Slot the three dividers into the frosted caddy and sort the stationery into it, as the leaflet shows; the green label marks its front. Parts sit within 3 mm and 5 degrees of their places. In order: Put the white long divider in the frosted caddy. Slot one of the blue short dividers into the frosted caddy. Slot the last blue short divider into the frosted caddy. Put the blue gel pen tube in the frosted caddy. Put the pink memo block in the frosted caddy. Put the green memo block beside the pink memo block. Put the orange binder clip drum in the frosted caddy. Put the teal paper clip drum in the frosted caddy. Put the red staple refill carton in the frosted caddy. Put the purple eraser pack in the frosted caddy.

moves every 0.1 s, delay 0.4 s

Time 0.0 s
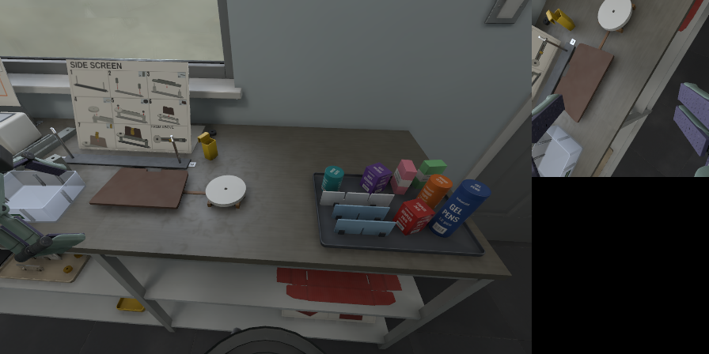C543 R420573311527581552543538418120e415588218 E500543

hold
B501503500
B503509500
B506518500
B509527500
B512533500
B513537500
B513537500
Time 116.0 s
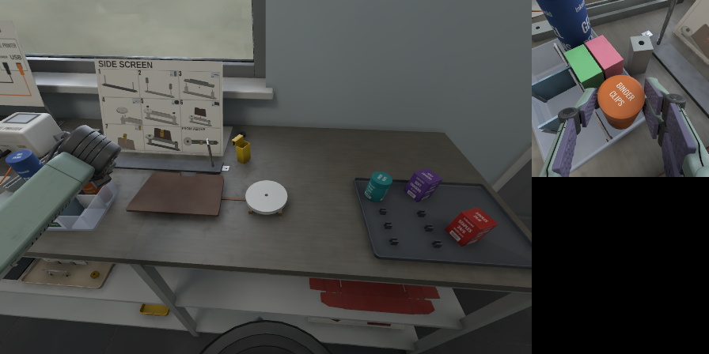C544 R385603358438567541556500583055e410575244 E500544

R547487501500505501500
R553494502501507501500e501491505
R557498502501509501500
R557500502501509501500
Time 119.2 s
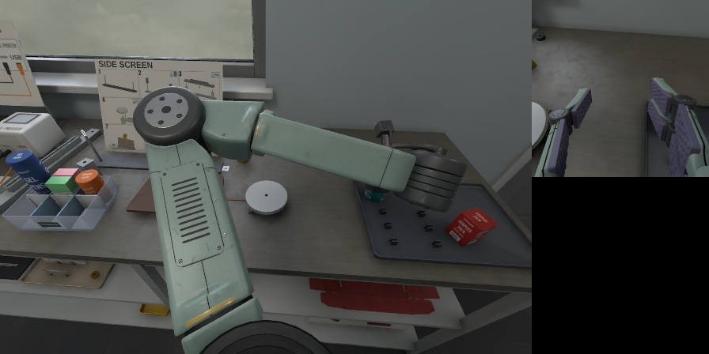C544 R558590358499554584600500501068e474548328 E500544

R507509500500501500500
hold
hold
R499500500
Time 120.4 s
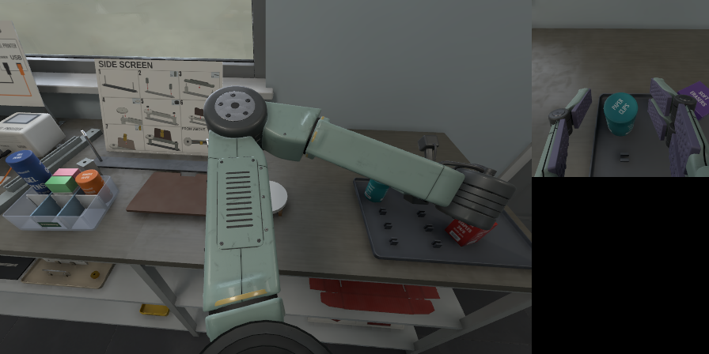C544 R577596358505553585600500494068e488551333 E500544

R500507500
hold
R500500500
R500500500500500500471
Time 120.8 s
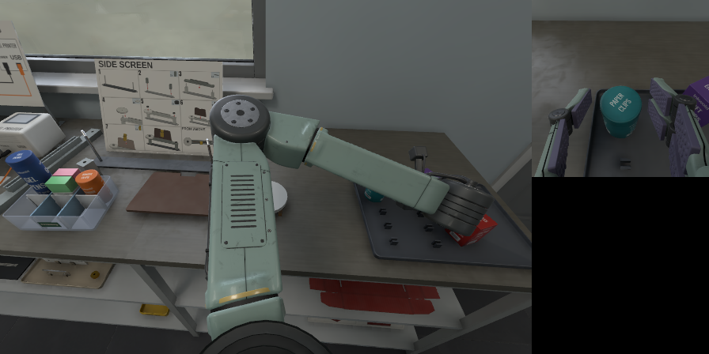C544 R577606360505553585600500494068e489556334 E500544

hold
hold
hold
hold
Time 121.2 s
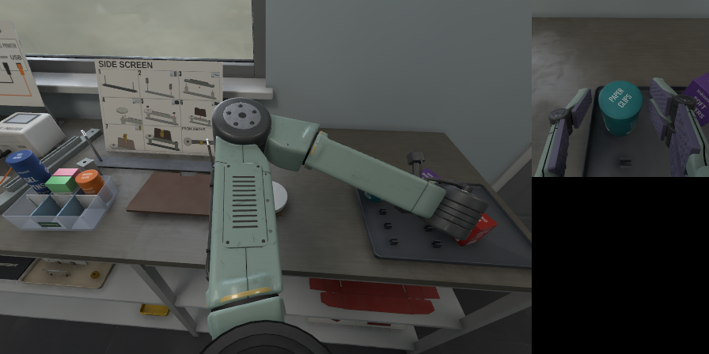C544 R577607360505553585600500494068e489556334 E500544

hold
hold
hold
R500493500
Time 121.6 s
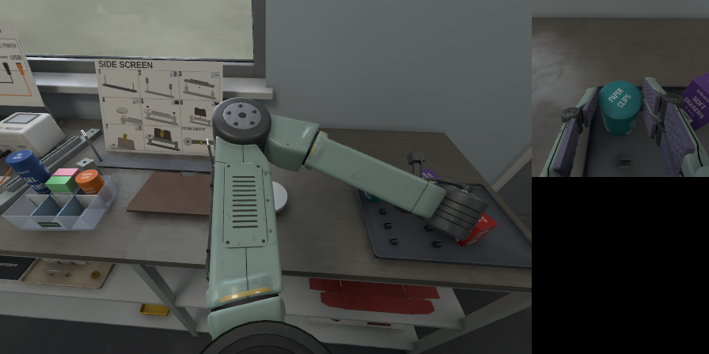C544 R577607360505553585600500494051e489556334 E500544

R500485500
R500471500e495484495
R499461500e493480493
R491455500e486477490
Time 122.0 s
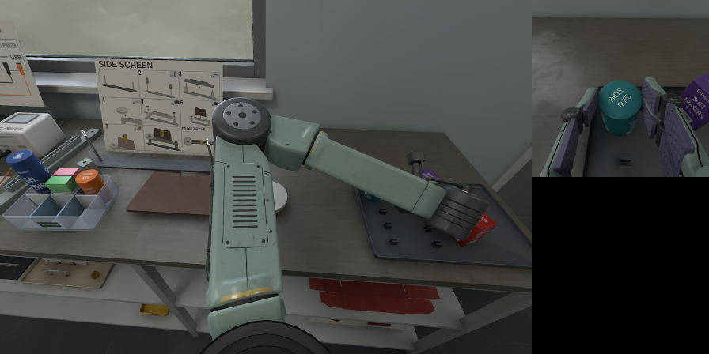C544 R577607360505553585600500494051e489556334 E500544

R479458500500498500500
R464467500501496500500
R452478501501494500500
R445488502500493500500
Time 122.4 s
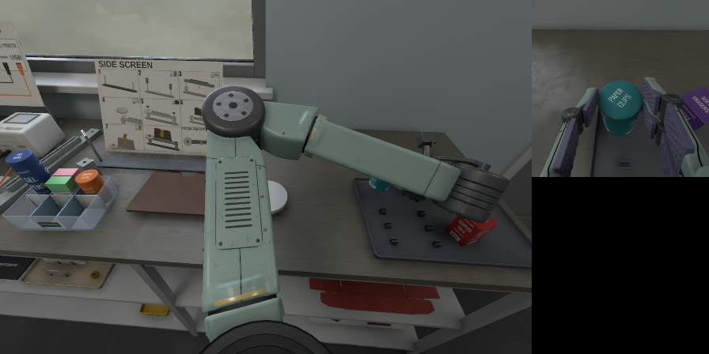C544 R577594360506553584600500493051e487551332 E500544

R444493502500492500500
R444496501500492500500
R443497501500491500500
R442497501500491501500
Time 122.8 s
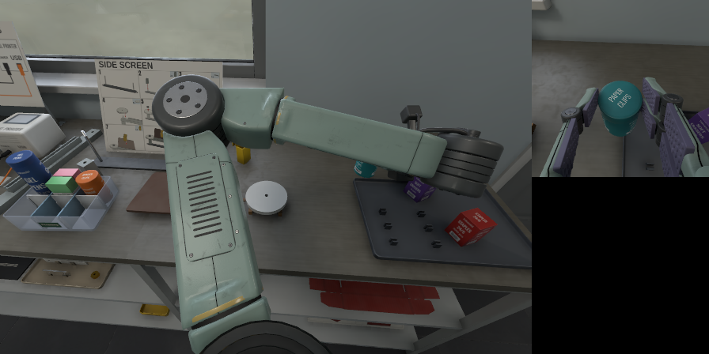C544 R560582360501553585600500499051e474545327 E500544

R443498501500492501500
R444498500500492500500
R443497500500492500500
R443497500500492500500
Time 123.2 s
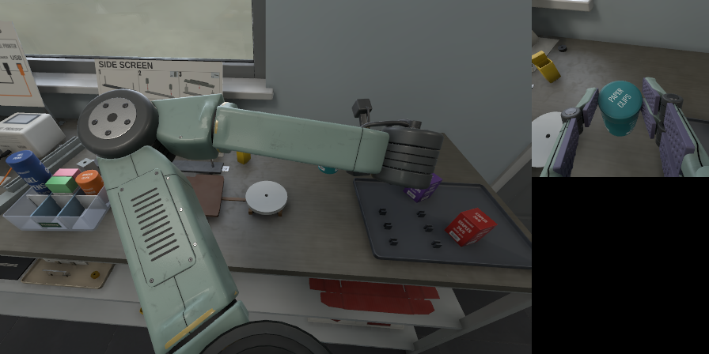C544 R533579360490553584599500512051e449547315 E500544

R443497499500492500500
R443497499500491500500
R444497498500491501500
R445497498500492501500
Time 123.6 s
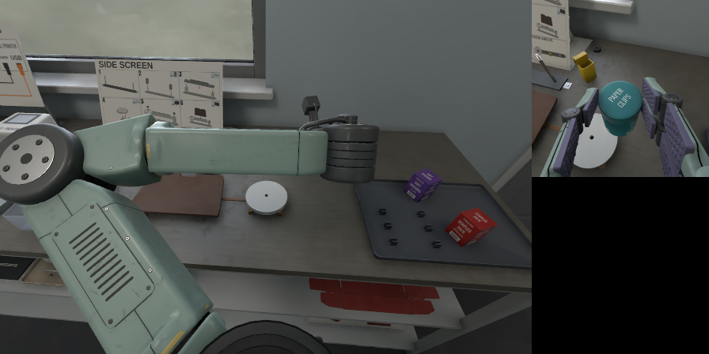C544 R513579360482553583598500521051e436550304 E500544

R444497497500492500500
R444497496500492500500
R442497496500492500500
R444497496501492500500
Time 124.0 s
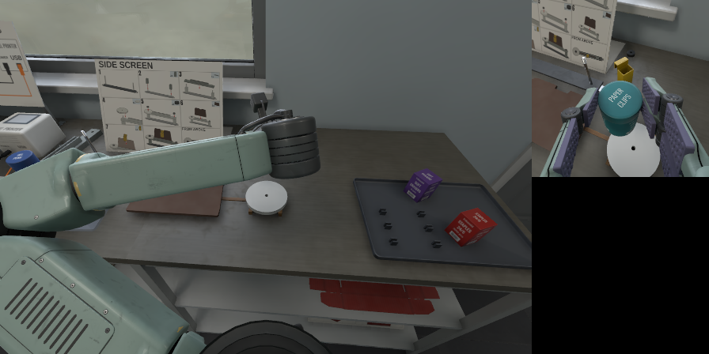C544 R485577359471553579594500534051e419558281 E500544

R443496495501492501500
R444496494500492501500
R443497493500492500500
R444497493500492500500
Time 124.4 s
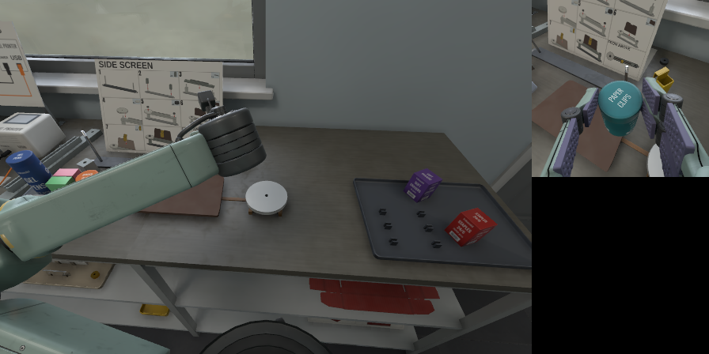C544 R462576358463553576589499545051e412565262 E500544

R444497493500492500500
R444496493500492500500e501505472
R444497492500492500500
R444497491500492501500
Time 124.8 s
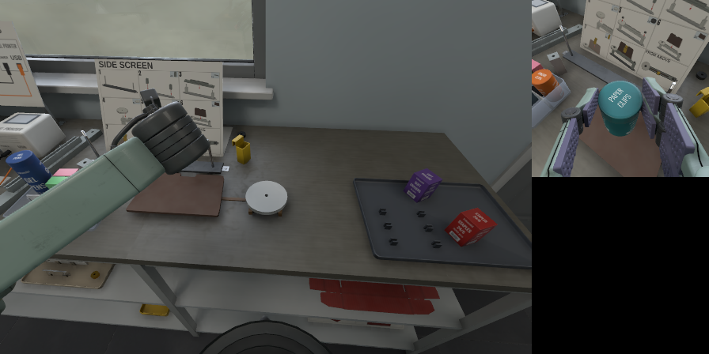C544 R438575355454553571584500554051e410572247 E500544

R445497491500492501500
R444496491501492501500
R444497490501492500500
R446499490500492500500
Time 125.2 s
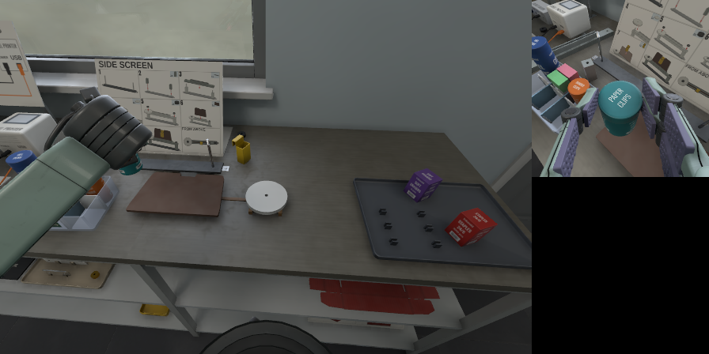C544 R414574352446554565577500563051e410574236 E500544

R444500490500492500500
R445503490500492501500
R445506489500492501500
R447511489500493501500
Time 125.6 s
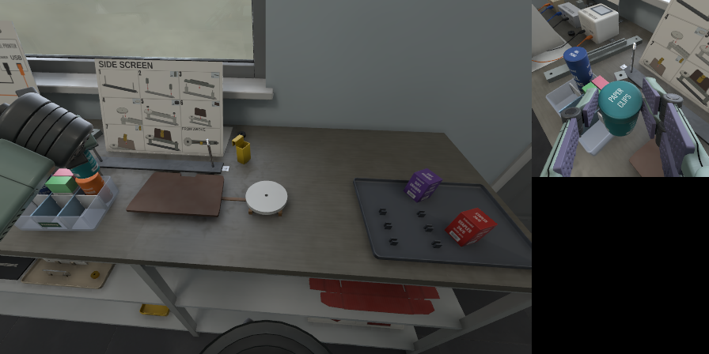C544 R391573348439553559569500572051e411577231 E500544

R450517490501493500500e501507495
R457527492501494500500e501513496
R468532494500496500500
R482529497500498501500
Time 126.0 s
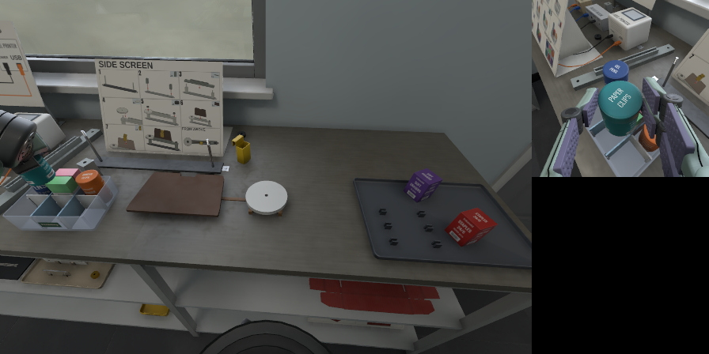C544 R368575343433553552561500579051e412579229 E500544

R493521499
R500511500
R501504501
hold
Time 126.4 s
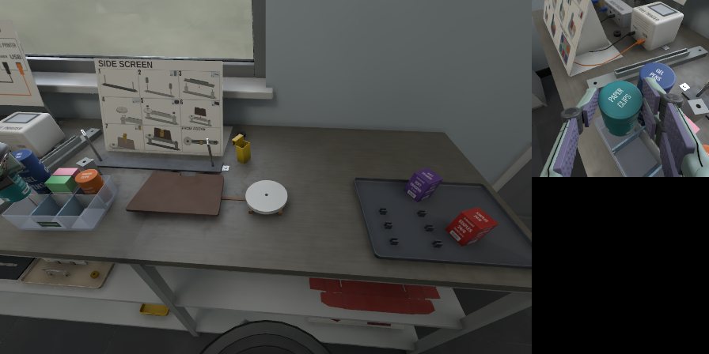C544 R354586340430554547556500583051e412583228 E500544

hold
hold
hold
R500503500
R500508500
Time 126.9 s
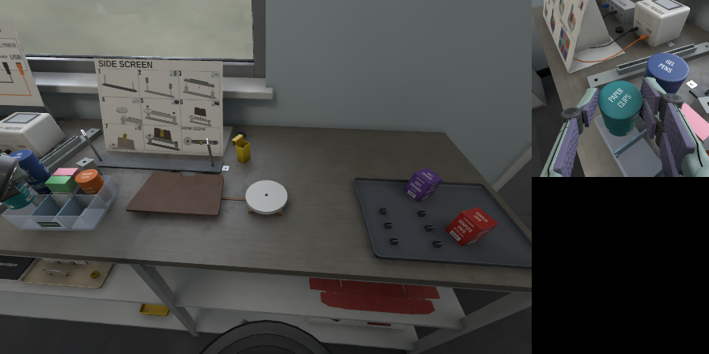C544 R353590340430553547556500583051e412587227 E500544

R500516500
R501521500
R501524500
R500524500
R500521500500500499500
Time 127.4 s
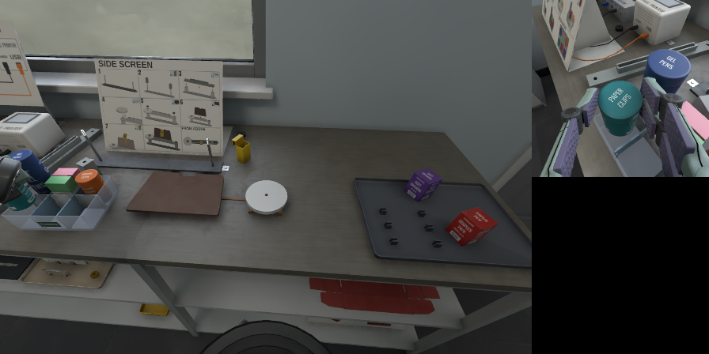C544 R353592340430553547556500583051e412588227 E500544

R500517500
R500511500
R500507499
hold
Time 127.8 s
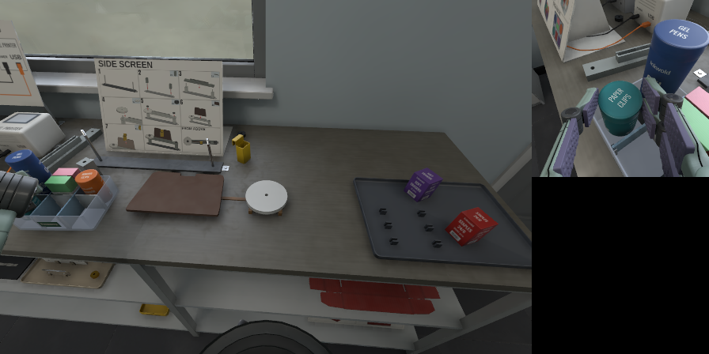C544 R353603341430553547556500583051e414595226 E500544

R500501500
hold
hold
R500500500500500500510
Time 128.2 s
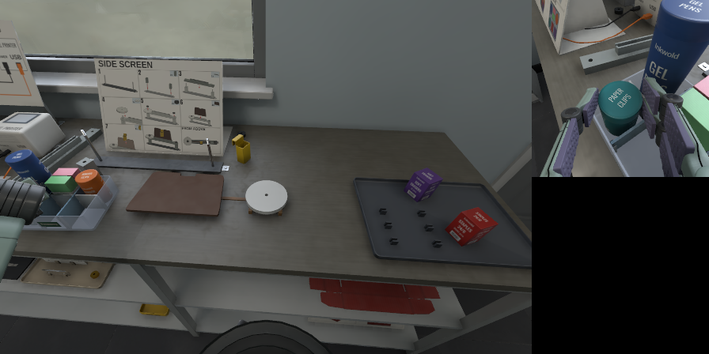C544 R353606340430553547556500583051e414597226 E500544

R500500500500500500504
hold
hold
hold
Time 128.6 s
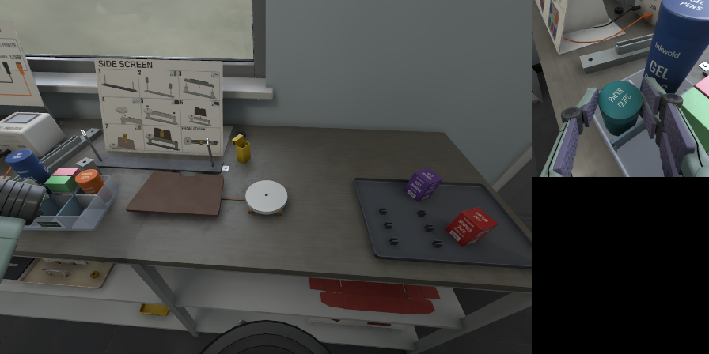C544 R353606341430553547556500583051e414597226 E500544

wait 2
R500493500
R500484499
R502476496e498484497
R505474492
R510477483500501500500
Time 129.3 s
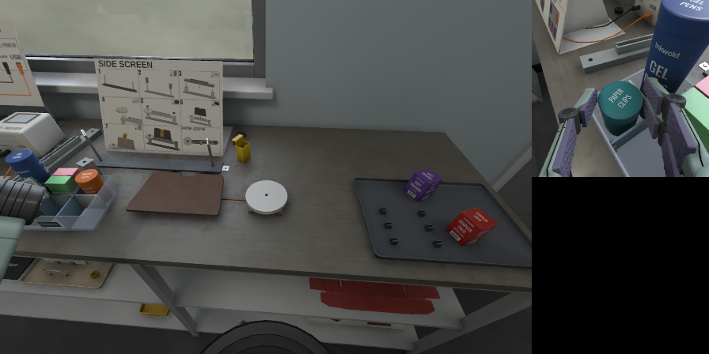C544 R353606341430553547556500583055e414597226 E500544

R518486477499503500511
R532492482499506500500
R546496493499509499500
R554498503499512498500e505500486
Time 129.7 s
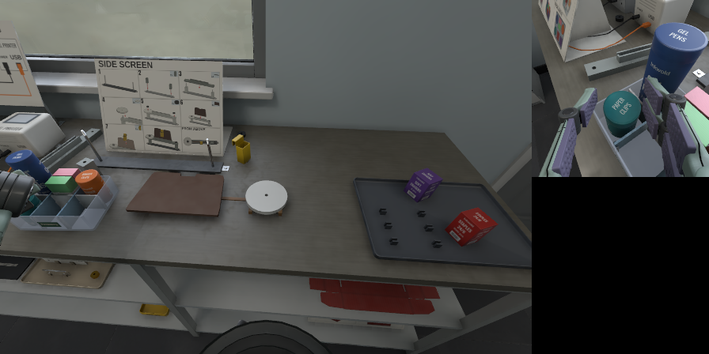C544 R354597338430553548556500583055e414591223 E500544

R555499508499514498500e504500489
R556499511499515499500e502499496
R556499513499515499500e501499498
R557499514499515498500
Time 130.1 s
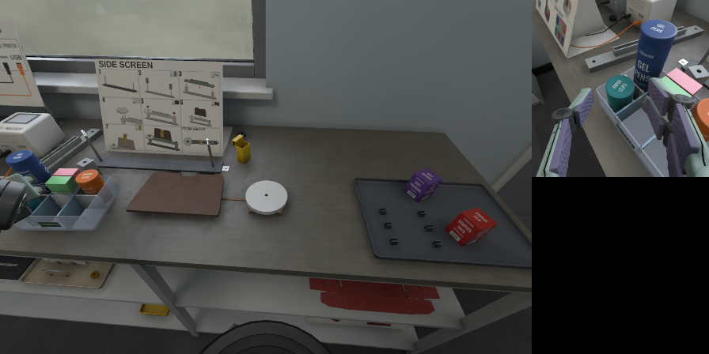C544 R370594332435554554564500577066e417592214 E500544

R556499515499515498500
R558500516498515499500
R557500516498515499500
R556499514499515499500
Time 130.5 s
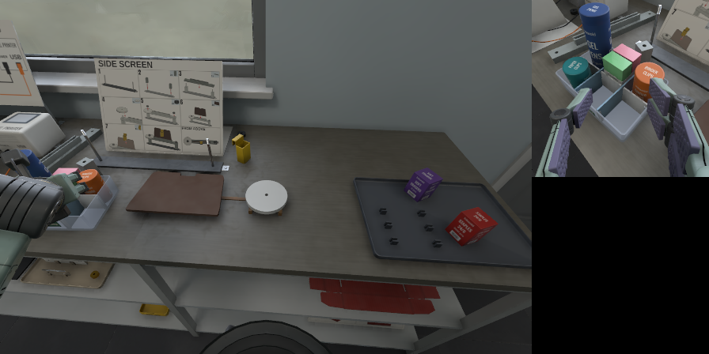C544 R390593336447556564577501564066e417592213 E500544

R556499514499515499500e494493517
R556499514499515499500e493492518
R557500514498515499500
R556499514498515499500
